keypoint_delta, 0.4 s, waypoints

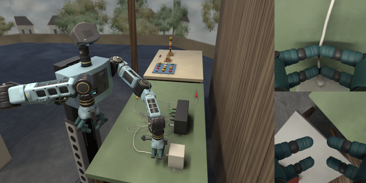R -219 538 683, 0 100 0, 85 0 52, 18, tips 19 -17 109, 19 17 109, -19 17 109, -19 -17 109. L 78 828 806, 3 100 -1, 29 0 96, 0, tips 19 6 109, 19 -7 110, -19 -9 108, -19 8 108. Base. Camera 853, -2 47 88, 100 5 0

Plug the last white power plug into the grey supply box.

R500500500497500497504500502t500500500i500500500m500500500r500500500 L512500498500500501500500501t500495496i500507495m500505497r500495497 B500500500
